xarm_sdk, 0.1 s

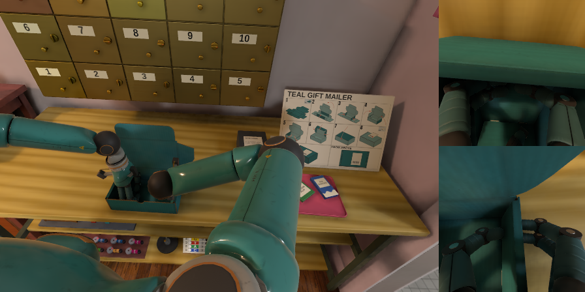R 526 -96 21, 63 -2 -78, -2 -100 0, 21, tips 0 -20 127, 12 18 129, -12 18 129. L 487 49 0, -2 -17 -99, 100 1 -3, 9, tips 0 13 126, 12 -13 126, -12 -13 130. Base. Camera 28 -230 651, 75 0 -66, 3 -100 4
right.set_servo_cartesian([525.7, -95.6, 20.5, 179.7, -39.1, -1.0])
right.set_gripper_position(140)
right.move_thumb(0.0, -20.3, 127.2)
right.move_index(11.5, 17.5, 129.5)
right.move_middle(-11.5, 17.7, 129.1)
left.set_servo_cartesian([486.7, 48.6, 0.0, -178.4, 9.6, 91.0])
left.set_gripper_position(60)
left.move_thumb(0.0, 13.0, 126.5)
left.move_index(11.5, -13.4, 126.4)
left.move_middle(-11.5, -12.7, 129.7)
base.move(0.0, 0.0, 0.0)

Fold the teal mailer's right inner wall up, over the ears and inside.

right.set_servo_cartesian([528.5, -99.0, 15.6, 177.0, -39.7, -0.2])
right.set_gripper_position(33)
right.move_thumb(0.0, -10.3, 123.2)
right.move_index(11.5, 7.5, 125.4)
right.move_middle(-11.5, 7.8, 126.1)
left.set_servo_cartesian([486.1, 49.3, -8.8, -178.1, 9.7, 90.8])
left.set_gripper_position(72)
left.move_thumb(0.0, 13.5, 128.1)
left.move_index(11.5, -14.6, 130.2)
left.move_middle(-11.5, -12.8, 129.6)
